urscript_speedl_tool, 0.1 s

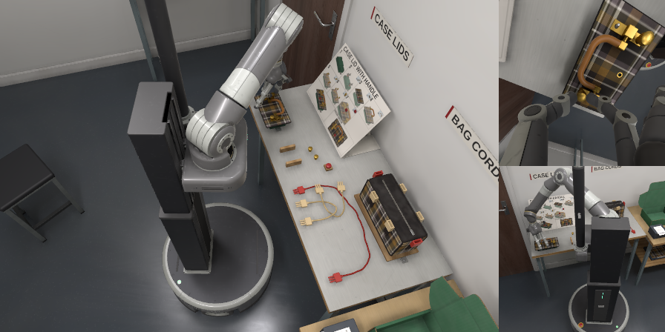R 103 1264 1238, 0 100 0, -78 0 -62, 15, tips 0 -21 175, 30 125 157, 0 18 179, -30 124 157. Base. Camera 2164, -1 84 54, 100 1 0

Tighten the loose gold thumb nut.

speedl(in_tool([0.000, 0.000, 0.000, 0.00, 0.00, 0.00]), a=5)
rq_move(255)
set_thumb([0.000, -0.025, -0.007])
set_index([0.000, 0.000, 0.000])
set_middle([0.000, -0.056, -0.017])
set_ring([0.000, 0.000, 0.000])
set_base([0.000, 0.000, 0.00])
